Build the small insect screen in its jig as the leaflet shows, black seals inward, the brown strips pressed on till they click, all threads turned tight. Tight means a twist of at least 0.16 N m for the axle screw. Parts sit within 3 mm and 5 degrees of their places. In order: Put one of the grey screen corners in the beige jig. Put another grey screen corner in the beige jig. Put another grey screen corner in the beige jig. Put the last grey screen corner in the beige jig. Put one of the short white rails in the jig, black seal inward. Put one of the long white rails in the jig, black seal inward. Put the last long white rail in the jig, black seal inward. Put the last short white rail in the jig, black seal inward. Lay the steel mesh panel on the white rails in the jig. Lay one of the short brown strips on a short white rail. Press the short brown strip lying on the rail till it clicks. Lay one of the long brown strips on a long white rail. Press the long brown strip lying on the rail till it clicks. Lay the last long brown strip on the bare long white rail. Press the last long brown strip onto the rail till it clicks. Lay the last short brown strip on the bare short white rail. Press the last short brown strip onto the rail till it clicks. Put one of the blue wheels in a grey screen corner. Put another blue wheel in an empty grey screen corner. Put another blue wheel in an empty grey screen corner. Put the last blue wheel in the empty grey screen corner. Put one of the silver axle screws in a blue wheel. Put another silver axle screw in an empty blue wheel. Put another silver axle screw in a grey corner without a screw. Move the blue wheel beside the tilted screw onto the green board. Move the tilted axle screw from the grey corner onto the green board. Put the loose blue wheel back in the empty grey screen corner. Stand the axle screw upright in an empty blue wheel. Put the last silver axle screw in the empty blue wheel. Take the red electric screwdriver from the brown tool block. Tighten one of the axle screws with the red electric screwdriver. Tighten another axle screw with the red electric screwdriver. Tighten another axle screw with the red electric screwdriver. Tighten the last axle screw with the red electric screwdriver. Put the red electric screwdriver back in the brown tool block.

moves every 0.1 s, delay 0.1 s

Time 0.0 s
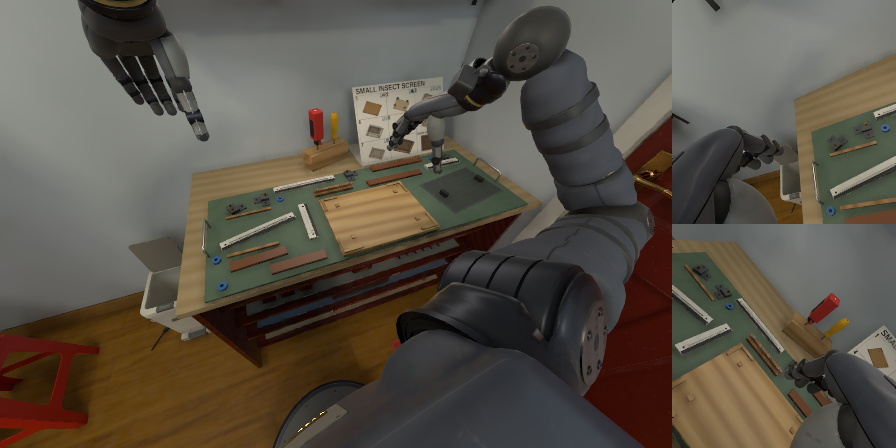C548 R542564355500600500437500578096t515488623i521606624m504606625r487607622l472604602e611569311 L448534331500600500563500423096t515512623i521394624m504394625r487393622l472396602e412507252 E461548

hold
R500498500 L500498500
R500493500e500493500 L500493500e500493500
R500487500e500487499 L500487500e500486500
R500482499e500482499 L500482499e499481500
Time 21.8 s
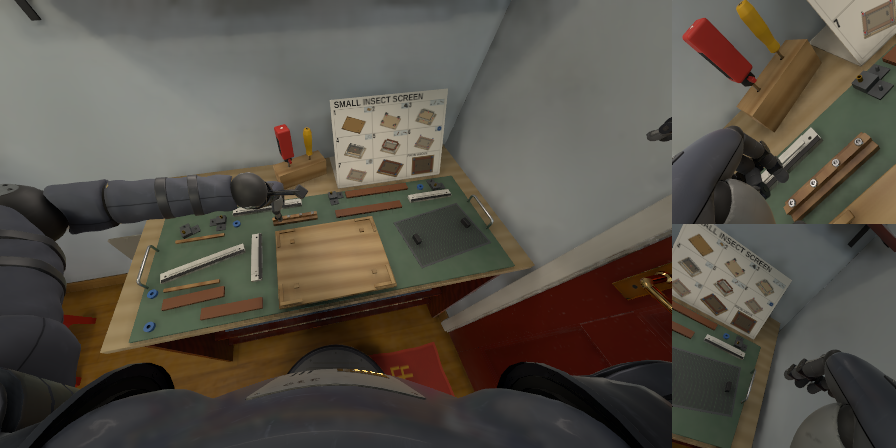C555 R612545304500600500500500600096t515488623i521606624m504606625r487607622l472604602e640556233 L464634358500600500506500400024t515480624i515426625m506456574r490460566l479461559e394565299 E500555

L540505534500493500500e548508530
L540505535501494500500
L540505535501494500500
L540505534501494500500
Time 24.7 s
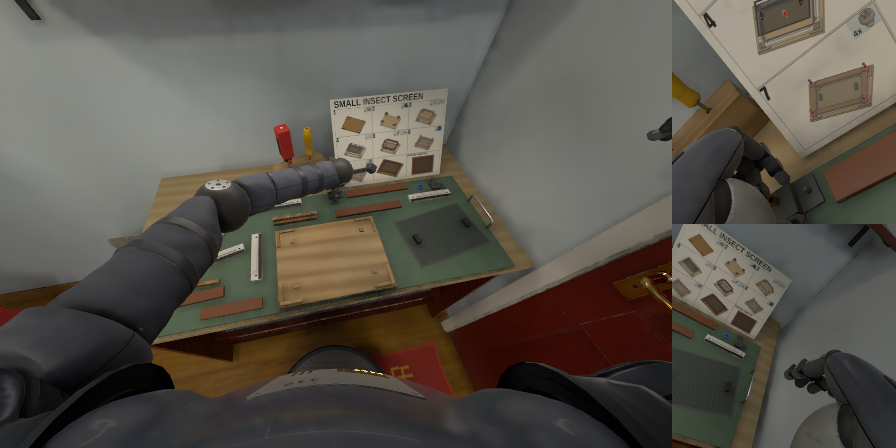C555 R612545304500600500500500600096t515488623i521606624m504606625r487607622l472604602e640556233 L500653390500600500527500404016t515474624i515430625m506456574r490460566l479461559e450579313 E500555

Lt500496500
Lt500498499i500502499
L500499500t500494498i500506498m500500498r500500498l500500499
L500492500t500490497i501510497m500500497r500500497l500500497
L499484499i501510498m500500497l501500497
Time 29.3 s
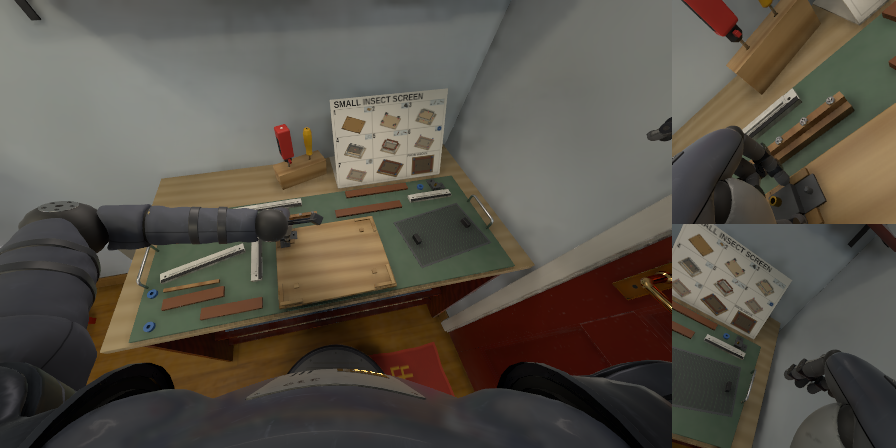C555 R612545304500600500500500600096t515488623i521606624m504606625r487607622l472604602e640556233 L462649344497600500520500402019t515475624i515428625m506455563r490457556l478458551e395575297 E500555

Lm500501506r500502504l500502504
Lr500504505l501503504
Lm500500506r500502506l501501505
L500498500m500500506r500500504
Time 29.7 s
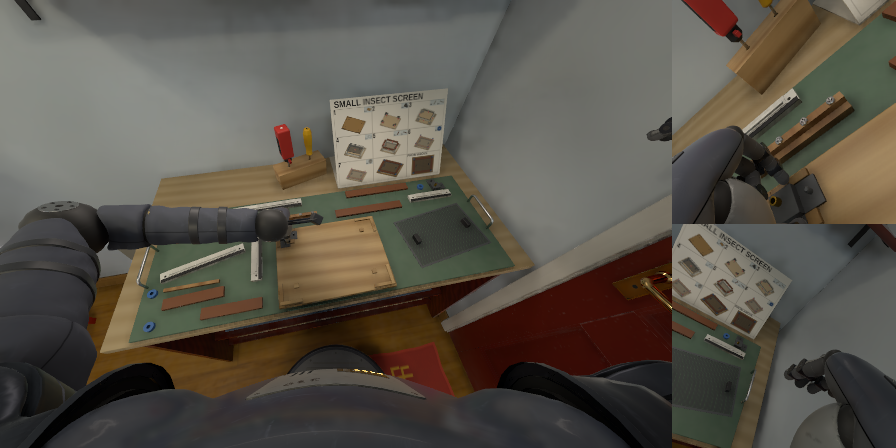C555 R612545304500600500500500600096t515488623i521606624m504606625r487607622l472604602e640556233 L462649344497600500520500402021t515478624i515428625m507456569r490460561l478461555e395575297 E500555

L499489500m500500502r500499503l500500503
L496479501m500500502r500500502e493486500
L482476505m500500502r500500502l500500502e483480493
L466479509500500499500r500500502e473480482
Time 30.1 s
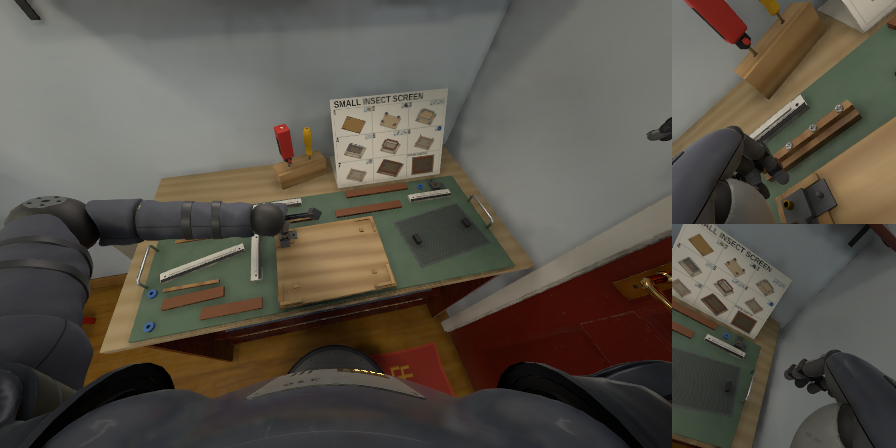C555 R612545304500600500500500600096t515488623i521606624m504606625r487607622l472604602e639556233 L459642345497600500520500402021t515478624i515428625m507457573r490460565l478461558e391570296 E500555

L454487512l501500501e469484474
L448496513e470487471
L446499515e474490471
L447500515500501499500e478489473
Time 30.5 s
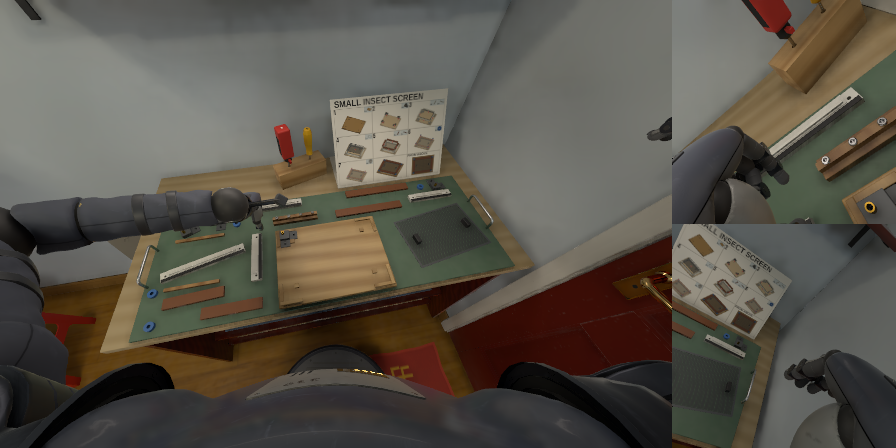C555 R612545304500600500500500600096t515488623i521606624m504606625r487607622l472604602e640556233 L438638351498600500520500402021t515478624i515428625m507457574r490459566l479461559e379564284 E500555

L448500514
L447500514
L447501514
L449503513500500499500
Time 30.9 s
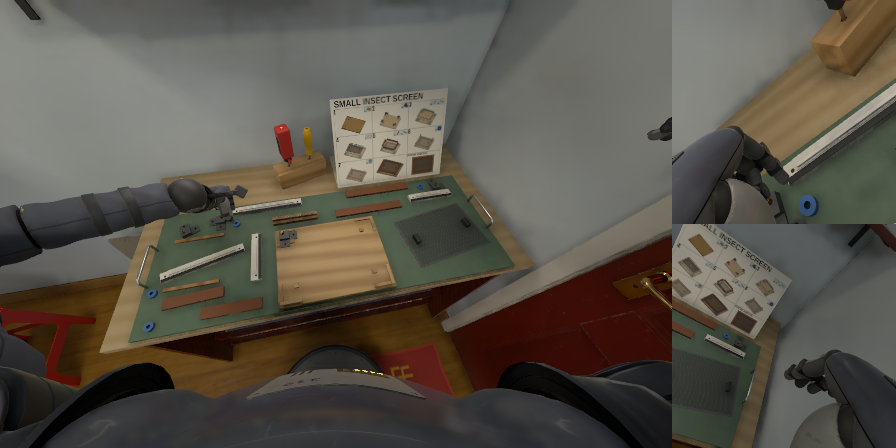C555 R612545304500600500500500600096t515488623i521606624m504606625r487607622l472604602e640556234 L414638357499600500519500402021t515478624i515428625m507457574r490459566l479461559e372560274 E500555

L460512511
L472519508
L486514504
hold
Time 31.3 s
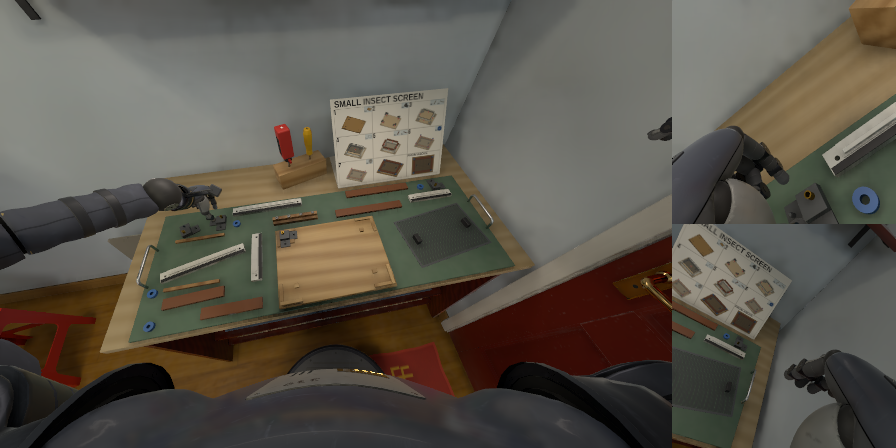C555 R612545304500600500500500600096t515488623i521606624m504606625r487607622l472604602e640555233 L401644360500600499519499402021t515478624i515428625m507457574r490459566l479461559e371561272 E500555

L501500500501500500500
hold
hold
L499508500t500502500i500498500e502499504
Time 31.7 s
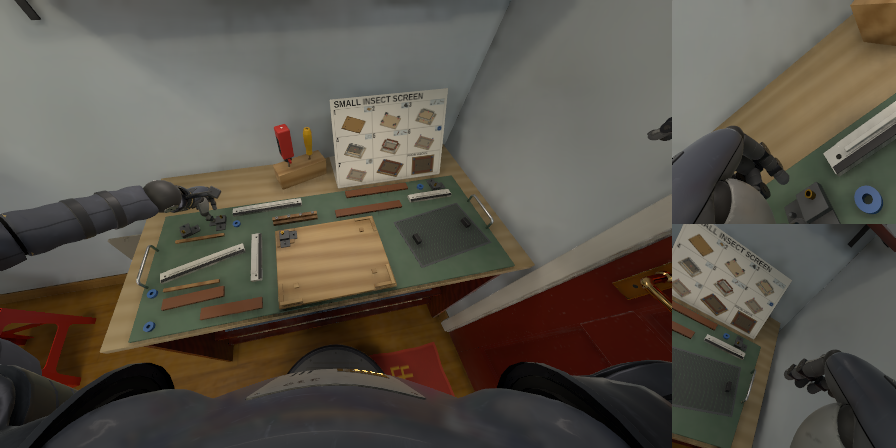C555 R612545304500600500500500600096t515488623i521606624m504606625r487607622l472604602e640556234 L401644361500600500519500402021t515478624i515428625m507457574r490459566l479461559e371562272 E500555

L499516500
L500516500
L500512500
L500508500
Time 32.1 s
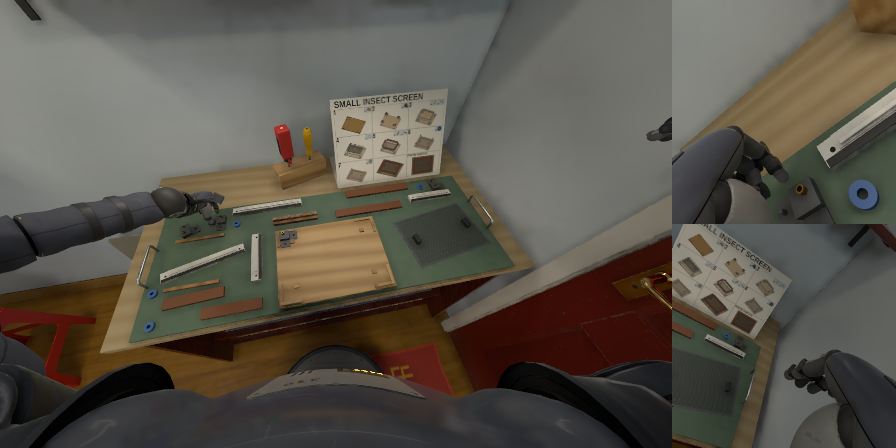C555 R612545304500600500500500600096t515488623i521606624m504606625r487607622l472604602e640556233 L401650361500600500519500402024t515480624i515426625m507456574r490459566l479461559e372563273 E500555

L500506500
hold
L500501500
hold
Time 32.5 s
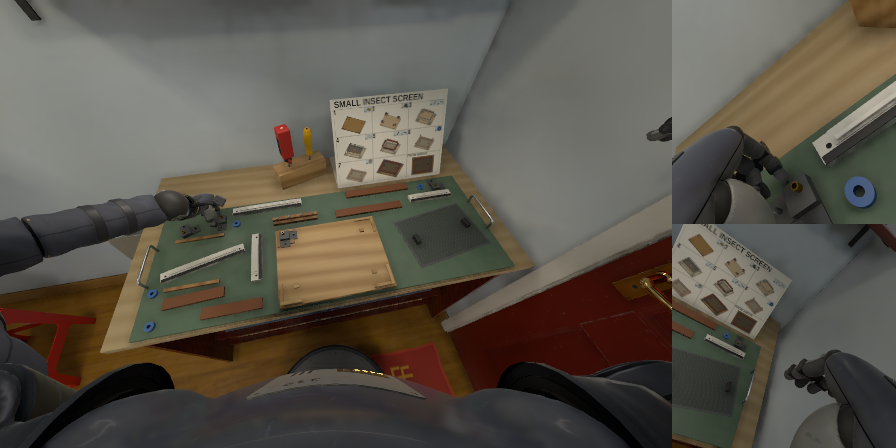C555 R612545304500600500500500600096t515488623i521606624m504606625r487607622l472604602e640556233 L401653361500600500519500402024t515480624i515426625m507456574r490459566l479461559e373564274 E500555

hold
Lt500495500i500504500
Lt500494500i500505500
Li500505500
Lt500495500i500505500
Lt500496500i500505500
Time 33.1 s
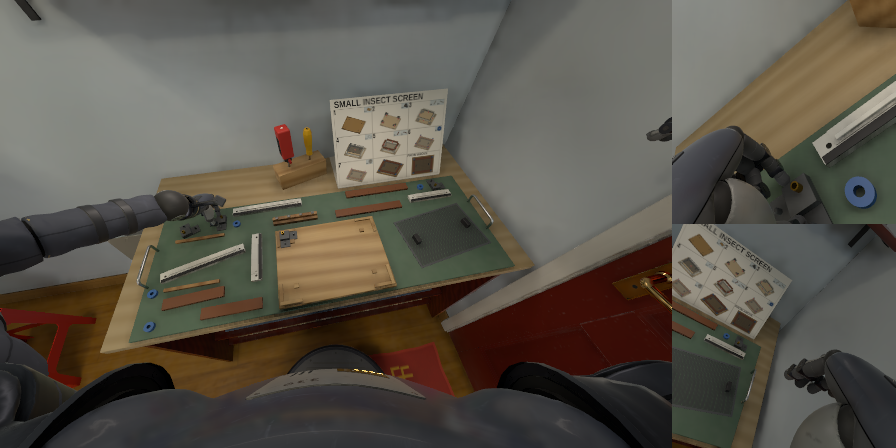C555 R612545304500600500500500600096t515488623i521606624m504606625r487607622l472604602e640556233 L401653361500600500519500402016t515474624i515431626m507456574r490459566l479461559e373564274 E500555

Lt500499500i500502500
Lt501496499i501505499m500500499r500500499
Lt501491497i501510497m500500497r500500497l500500497
Lt501489497i501511497
Lm500500497r500500497
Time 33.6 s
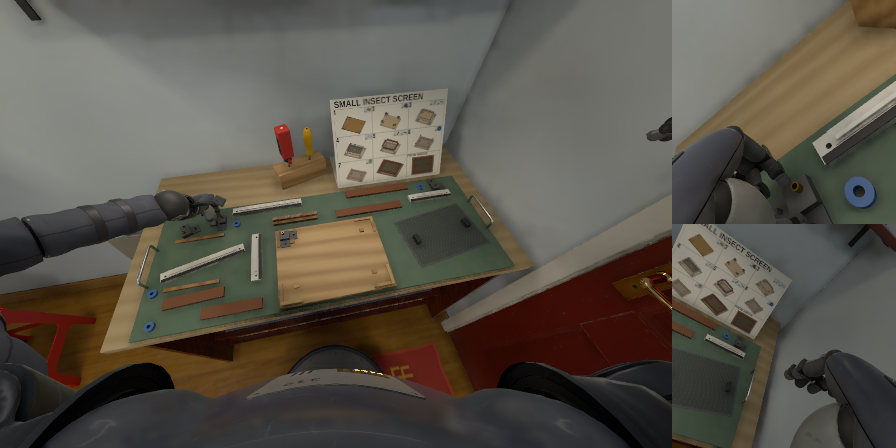C555 R612545304500600500500500600096t515488623i521606624m504606625r487607622l472604602e640556233 L401653361500600500519500402014t515474624i515433625m507456572r490459564l479461558e373564274 E500555

L500499500t501488497i502511497m500500497r500500497l501499498
L500492500m500500497l501499498
L501483500m500500497r500500497l501499498
L508476499m500500497l500500498
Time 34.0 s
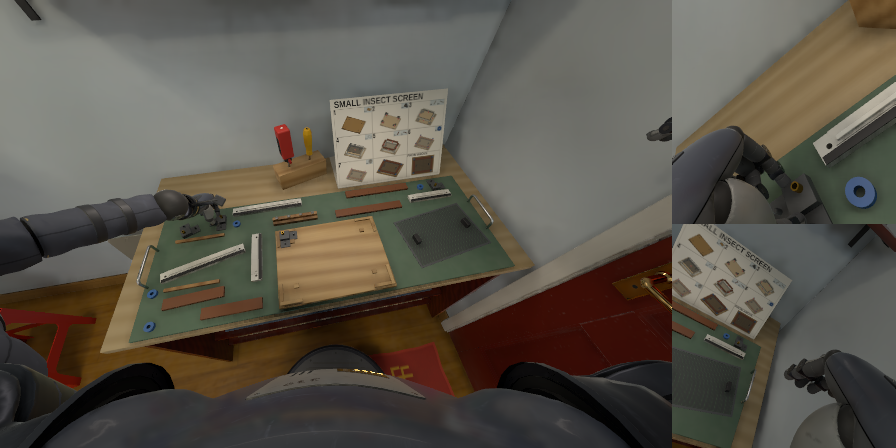C555 R612545304500600500500500600096t515488623i521606624m504606625r487607622l472604602e640556233 L401651361500600500519500402014t515473624i516433625m507456569r490459561l479460555e373564274 E500555

L518473499499500500500m500500497r500499497l500500498
L533480499498500501500
L546490499m500500497r500499498l500499498e511500520
L553497499498501501500e516503526
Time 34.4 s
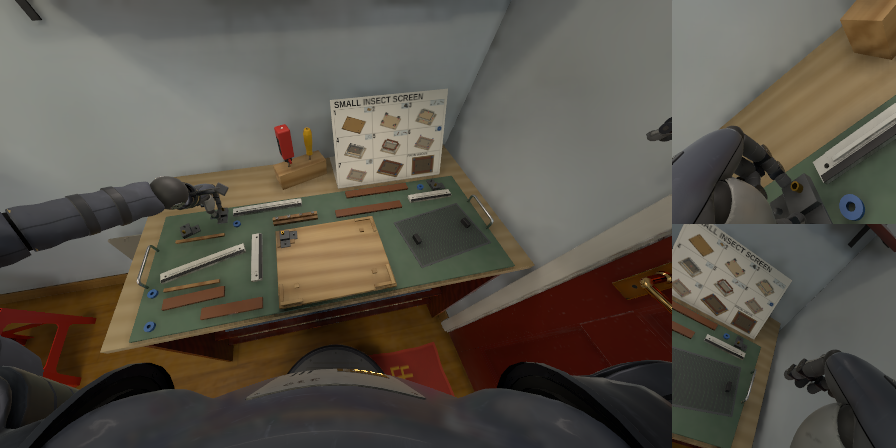C555 R612545304500600500500500600096t515488623i521606624m504606625r487607622l472604602e640556234 L409641360499600499519499402014t515473624i516433625m507456565r490459558l479460553e373561275 E500555

L554499499m500499498r499499498e519504528
L553500498499500501500
L552500498499500501500
L553500498498501501500
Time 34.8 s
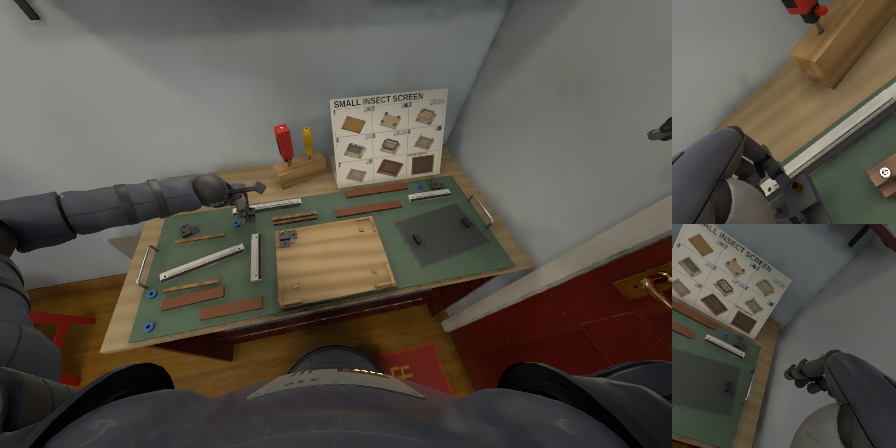C555 R612545304500600500500500600096t515488623i521606624m504606625r487607622l472604602e640555233 L432640360498600497519498402014t515473624i516433625m507455563r490458556l478459551e380563286 E500555

L553500498e532506530
L553500498499500501500
L553500498498500501500
L553500498
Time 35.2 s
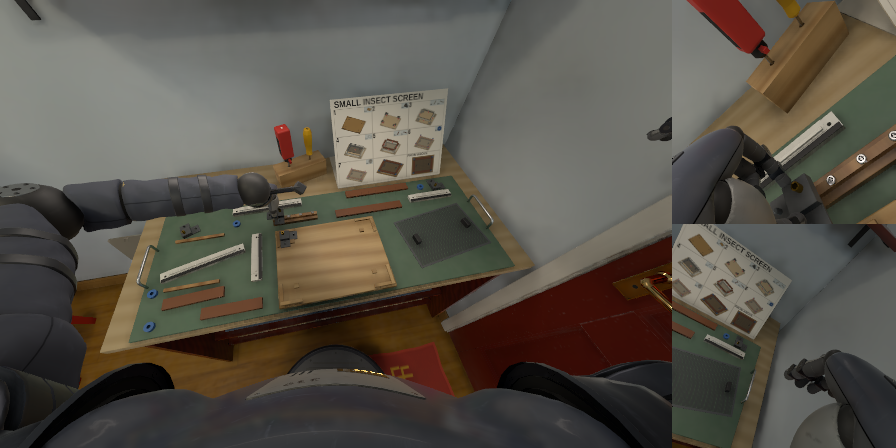C555 R612545304500600500500500600096t515488623i521606624m504606625r487607622l472604602e640556233 L459641358496600494518495402014t515473624i516433625m507455563r490458556l478459551e398568302 E500555

L553499498499501501500e542505524
L553500498499501501500e544503522
L553500498499500501500e545505518
L553500498498500501500e548506515
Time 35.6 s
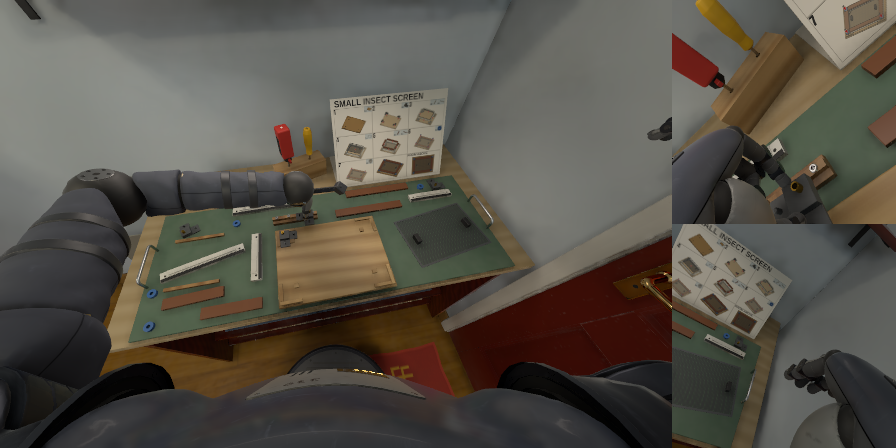C555 R612545304500600500500500600096t515488623i521606624m504606625r487607622l472604602e640555233 L482640358494600492517493402014t515473624i516433625m507455563r490458556l478459551e417570311 E500555

L553500498e549505512
L552499498e548506508
L552500498499501500500e550505505
L550501498499501501500e550503502
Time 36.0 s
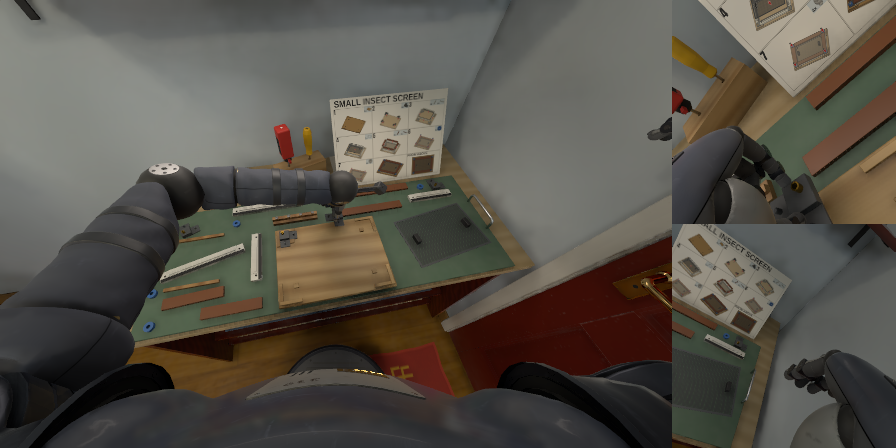C555 R612545304500600500500500600096t515488623i521606624m504606625r487607622l472604602e640555233 L503640357494599491517492402014t515473624i516433625m507455563r490458556l478459551e434572315 E500555

L545502498499500501500e545509497
L532508498e533517493
L519514499e521521491
L507511500
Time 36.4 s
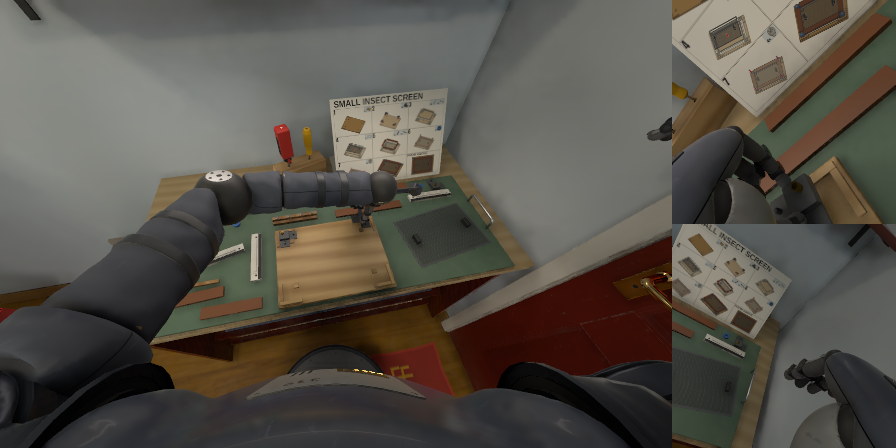C555 R612545304500600500500500600096t515488623i521606624m504606625r487607622l472604602e639556233 L522643356492599488517490402014t515473624i516433625m507455563r490458556l478459551e455578313 E500555

L501504500500501500500
hold
hold
L500502500501499499500
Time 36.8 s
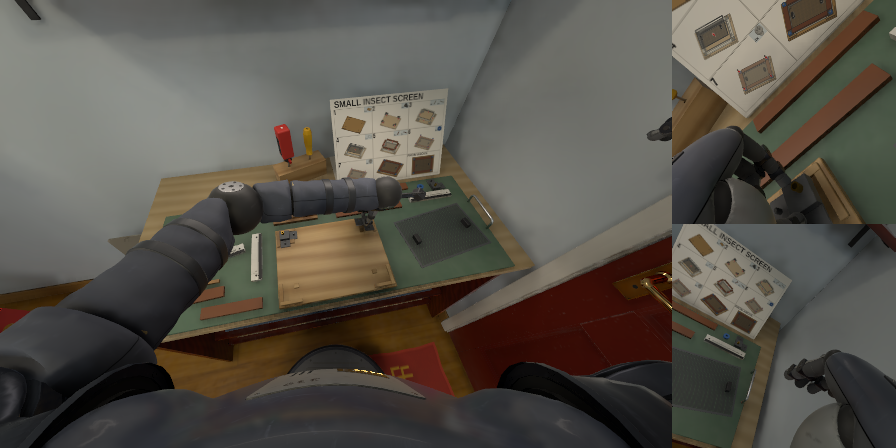C555 R612545304500600500500500600096t515488623i521606624m504606625r487607622l472604602e640556233 L524645356492599488516490402014t515473624i516433625m507455563r490458556l478459551e456579312 E500555

L499505501501498499500e500509497
L499506501e501512495
L500505500e502509496
L501503501e502505498
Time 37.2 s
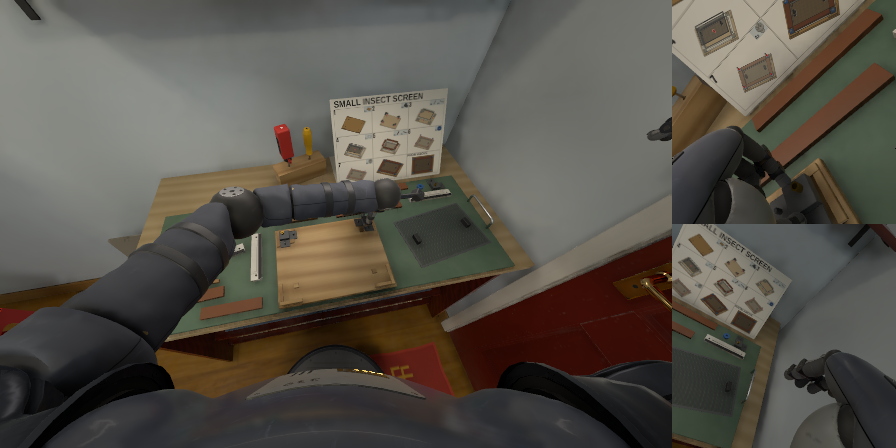C555 R612545304500600500500500600096t515488623i521606624m504606625r487607622l472604602e640556233 L524647356493599489518490402014t515473624i516433625m507455563r490458556l478459551e456583311 E500555

L501502502
L501500502
L501500501501500500500
L500501500504500498500
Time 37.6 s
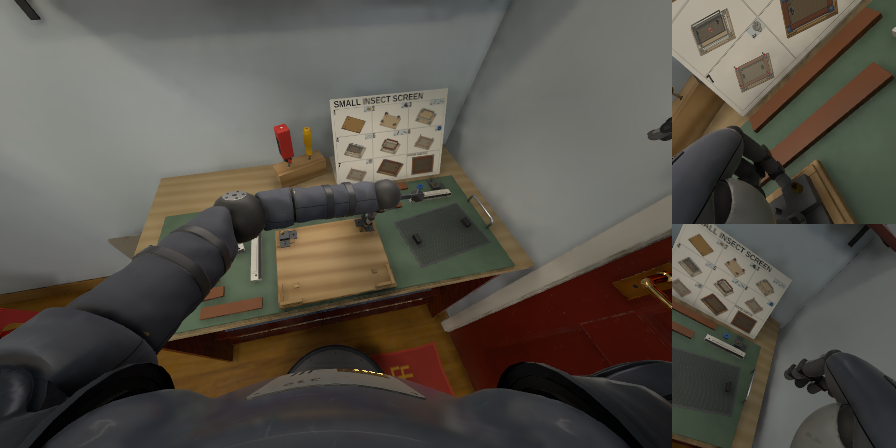C555 R612545304500600500500500600096t515488623i521606624m504606625r487607622l472604602e640555234 L524648357493599489518491402014t515473624i516433625m507455563r490458556l478459551e456583311 E500555

L499502499506500496500
L498503498507500495500
L498503497507500495500
L498502498505500497500
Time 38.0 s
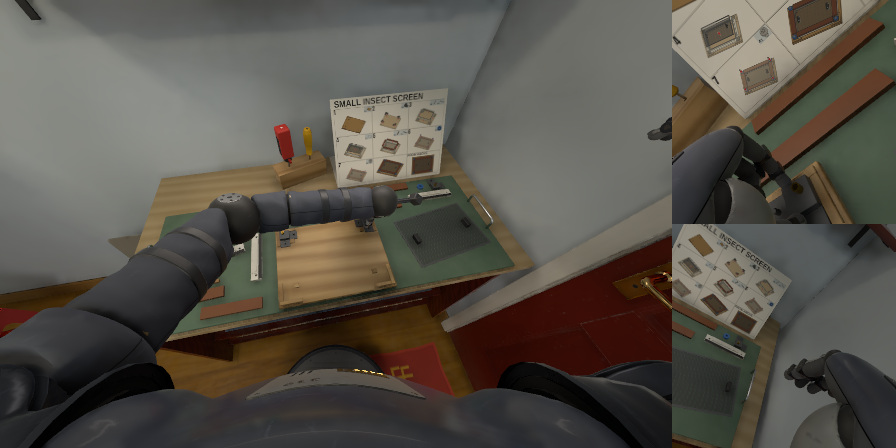C555 R612545304500600500500500600096t515488623i521606624m504606625r487607622l472604602e640555234 L524648357498600498518498402014t515474624i516434625m507455563r490458556l478459551e451586310 E500555

L500501499
hold
L500500500
Lt502491498i501508498r500499500
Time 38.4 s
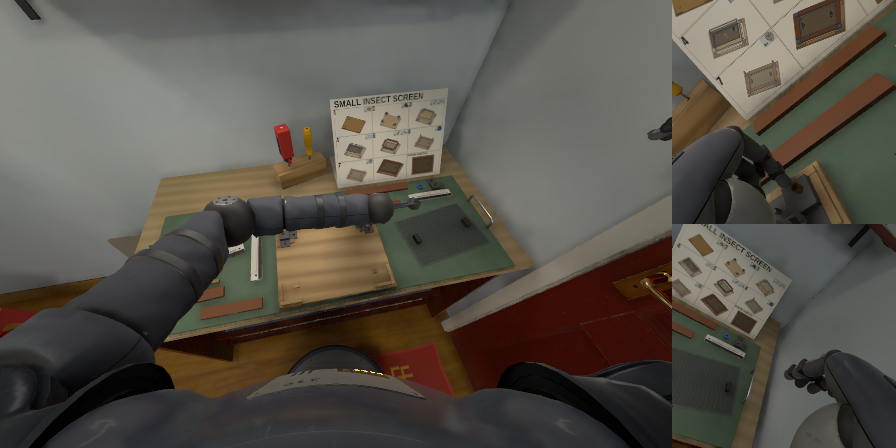C555 R612545304500600500500500600096t515488623i521606624m504606625r487607622l472604602e640555234 L524649356500600501518501402014t515474624i516434625m507455563r490458556l478459551e451586310 E500555

Lt500497500i500503500
Lt500501500i500499500r500501500
Lt500502500i500498500r500501500
Lt500503500i500497500
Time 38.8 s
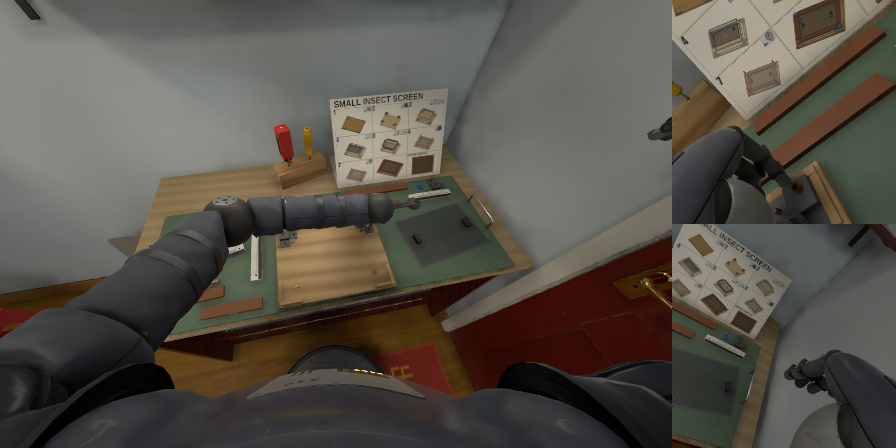C555 R612545304500600500500500600096t515488623i521606624m504606625r487607622l472604602e640555233 L524649356500600501518501402017t515475624i515432625m507455563r490458556l478459551e451586310 E500555

hold
Lt500502500m500501502r500500502l500501501
Li500498500m500501506r500501504
Lt500501500m500502507r500501503l500502505
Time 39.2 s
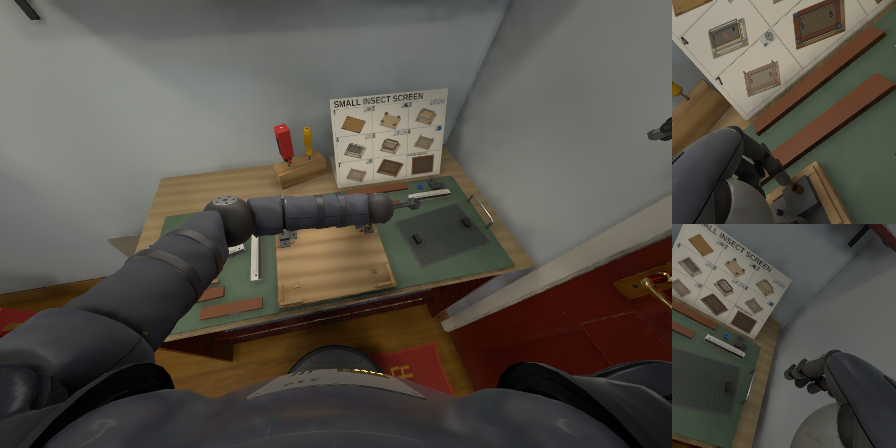C555 R612545304500600500500500600096t515488623i521606624m504606625r487607622l472604602e640555233 L524649356500600501518501402020t515477624i515430625m507456564r490459557l478459552e451586310 E500555

Lm500501507r500501506
L500498500m499500505
L499489500500501499500m499499504r500500504l501500502
L495479500500502499500r500500502l501500502
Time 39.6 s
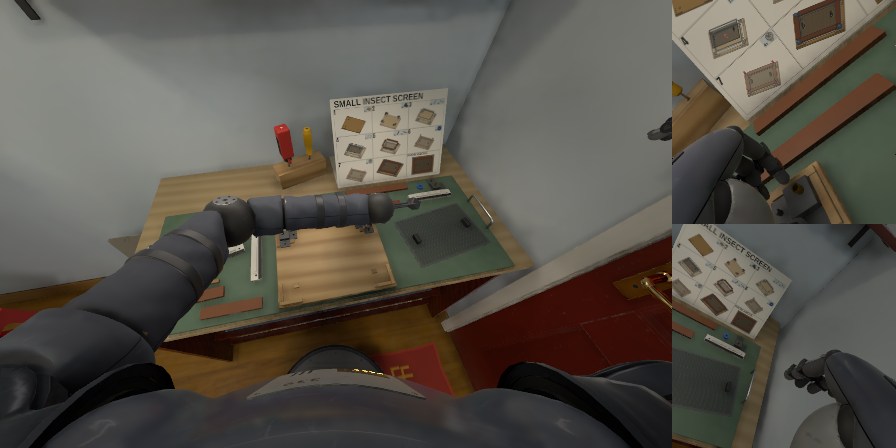C555 R612545304500600500500500600096t515488623i521606624m504606625r487607622l472604602e640555233 L524648356500600501518501402021t515478624i515428625m506457572r490460564l478461556e450586310 E500555

L481476499499506500500r500500502e473486507
L465479498499509500500l500500502e456485505
L452488498500510500500e444487500
L447496498500511500500
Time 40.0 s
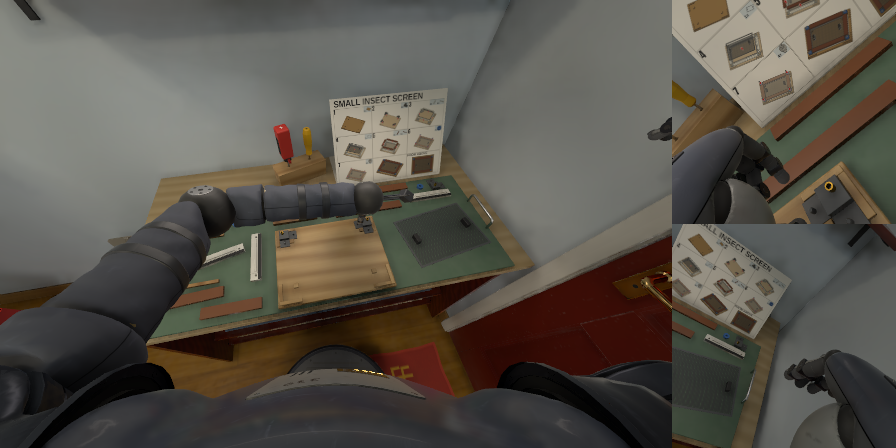C555 R612545304500600500500500600096t515488623i521606624m504606625r487607622l472604602e639556233 L513639356501600501508501400021t515478624i515428625m506457574r490460566l478461559e432580312 E500555

L445500498499512500500
L446499498499512500500
L446499498500511500500e445488479
L446500498500511500500e448485476
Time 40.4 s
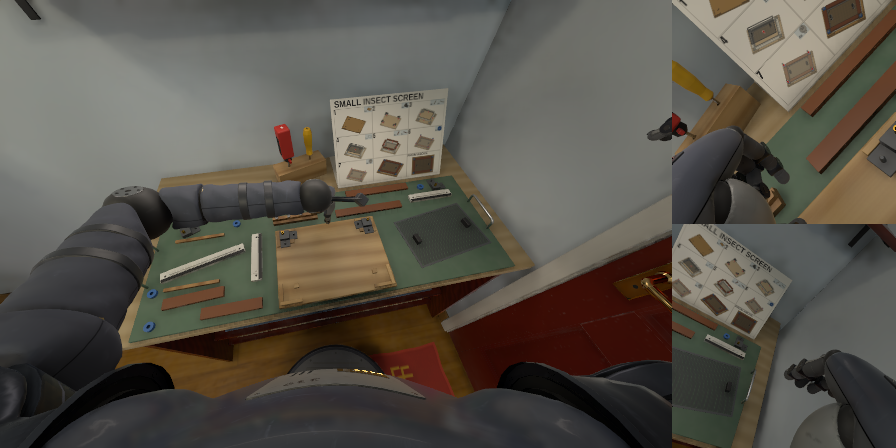C555 R612545304500600500500500600096t515488623i521606624m504606625r487607622l472604602e640555233 L489638355501600500490500401021t515478624i515428625m506457574r490460566l478461559e407576304 E500555

L446500497500512500500e452485473
L446501497500512500500e455485470
L446500498499511500500
L445500498499511500500
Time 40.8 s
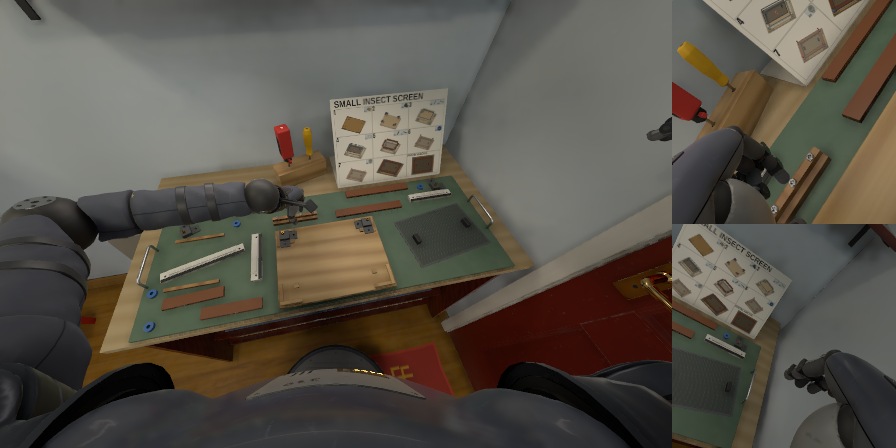C555 R612545304500600500500500600096t515488623i521606624m504606625r487607622l472604602e640556233 L468638354500600501474501403021t515478624i515428625m506457574r490460566l478461559e391571295 E500555

L446500498500512500500
L446500498500512500500
L446500498500511500500e478481472
L446500498500511500500
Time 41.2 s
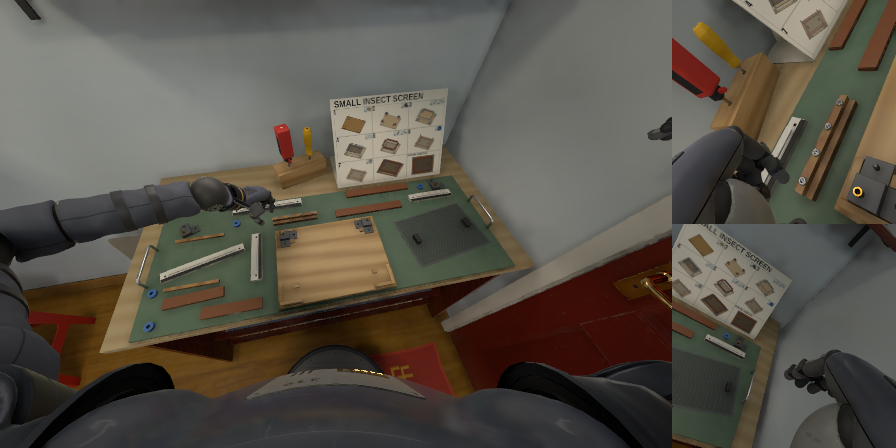C555 R612545304500600500500500600096t515488623i521606624m504606625r487607622l472604602e640555234 L441638353501600500456500410021t515478624i515428625m506457574r490460566l478461559e374562277 E500555

L445500499500512501500
L446500498500512501500
L446500497500512500500
L446500497499512500500
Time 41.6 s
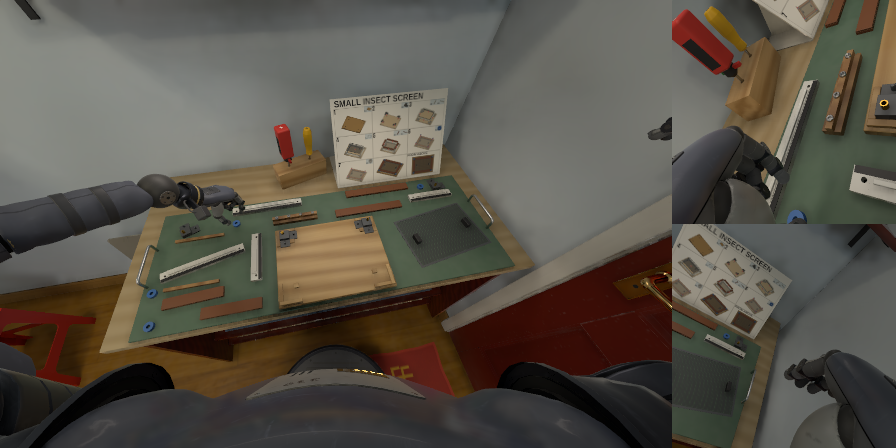C555 R612545304500600500500500600096t515488623i521606624m504606625r487607622l472604602e640555233 L417638352500600501442500419021t515478624i515428625m506457574r490460566l478461559e369558267 E500555

L446500498500512500500
L447500498500512500500
L447501498500512500500
L450504498500512500500e503505507
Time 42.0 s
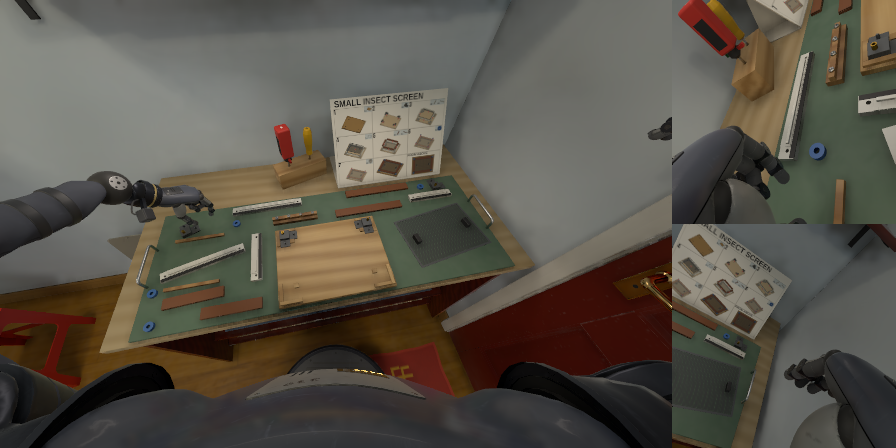C555 R612545304500600500500500600096t515488623i521606624m504606625r487607622l472604602e640555234 L396638351500600500430500429021t515478624i515428625m506457574r490460566l478461559e368560264 E500555

L461512498500511501500
L473518500500509501500
L486514500
L496505500
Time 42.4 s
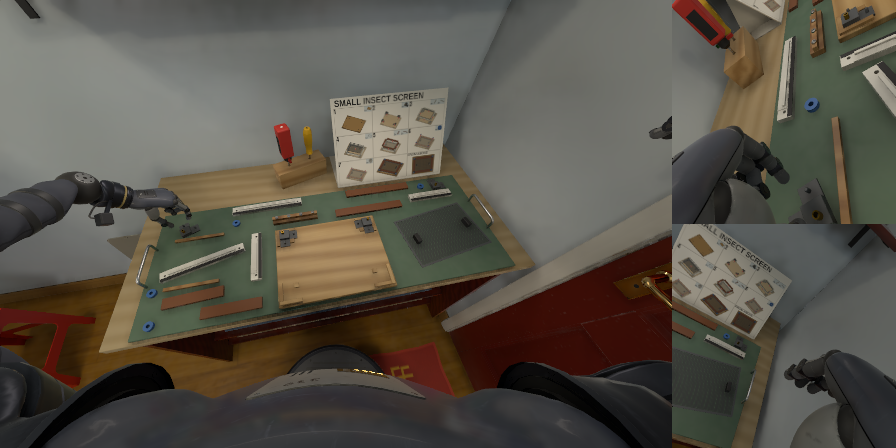C555 R612544304500600500500500600096t515488623i521606624m504606625r487607622l472604602e640555234 L377643350500600500419500441021t515478624i515428625m506457574r490460566l478461559e370564269 E500555

hold
hold
hold
hold
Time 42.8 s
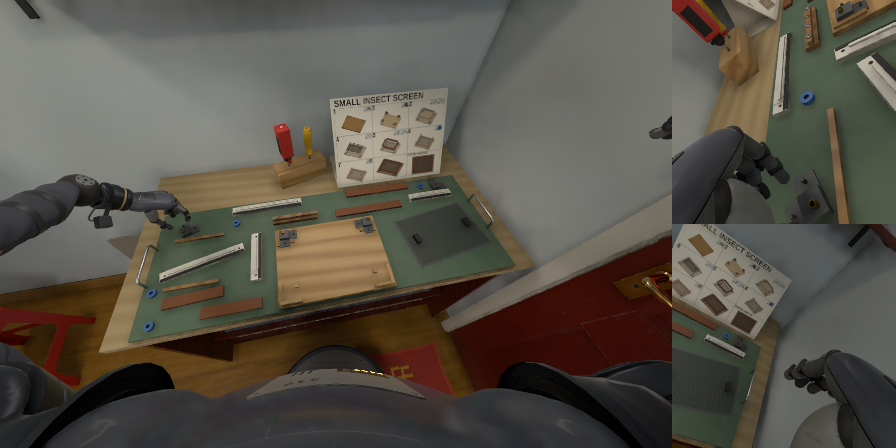C555 R612544304500600500500500600096t515488623i521606624m504606625r487607622l472604602e640555234 L377644350500600500419500441021t515478624i515428625m506457574r490460566l478461559e370564269 E500555

L499509501t500502500i499499500
L499516501
L500516500
L500513500
